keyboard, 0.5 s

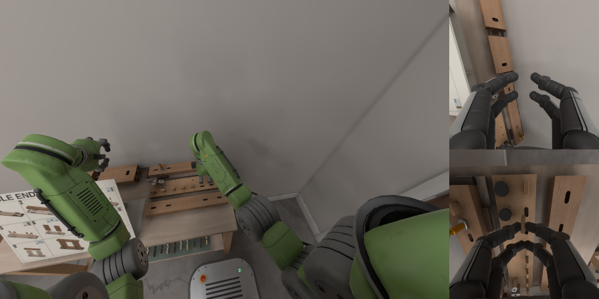R -96 650 378, -5 100 -2, 17 -1 -99, 2, tips 19 -10 146, 18 8 146, -18 6 146, -18 -5 146. L -435 406 332, -35 71 61, 7 -63 77, 19, tips 19 18 146, 18 -18 146, -18 -18 146, -18 18 146. Base. Camera 1588, 0 75 66, 100 0 0

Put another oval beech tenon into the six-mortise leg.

R> a53 r21 w76 q2 j2 x2 L> a1 w1
